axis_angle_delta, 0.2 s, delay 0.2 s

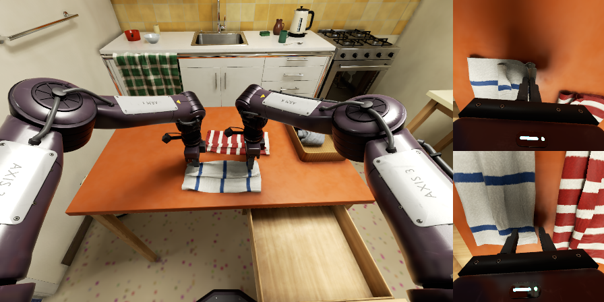R 602 -94 864, -5 -1 -100, 100 0 -5, 43. L 601 122 856, 0 0 -100, 100 0 0, 3. Base. Head 0 46. Camera 136 0 1411, 69 0 -72, 0 -100 0

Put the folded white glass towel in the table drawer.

right position: 0.0 0.0 -0.5; rotation: 0.07 0.99 -0.10 0.1
left position: -0.1 0.1 -0.5; rotation: 0.31 0.94 -0.12 0.2; gripper: 0.0
